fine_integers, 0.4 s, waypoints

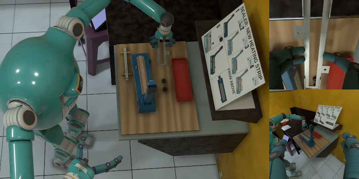R 412 -277 547, 24 93 -30, 97 -26 -4, 126, tips 0 -75 146, 12 74 147, -12 74 147. L 419 511 86, -2 -1 -100, 94 33 -2, 37, tips 0 27 130, 12 -27 131, -12 -27 131. Base. Camera 634 -633 1816, -14 43 -89, 94 34 2
41202,-27693,54693,-16532,-12332,-11843,12610,0,-7489,14558,1151,7363,14674,-1151,7363,14674,41895,51071,8645,-18111,-25604,309,3683,0,2739,13001,1151,-2654,13081,-1152,-2653,13089,0,0,0

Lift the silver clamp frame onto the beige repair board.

41240,-27718,54761,-16513,-12309,-11842,12610,0,-7487,14560,1151,7360,14675,-1152,7360,14675,42066,51772,2445,-18173,-25605,212,2197,0,1750,12573,1151,-1903,12784,-1152,-1902,12790,36,-8,0
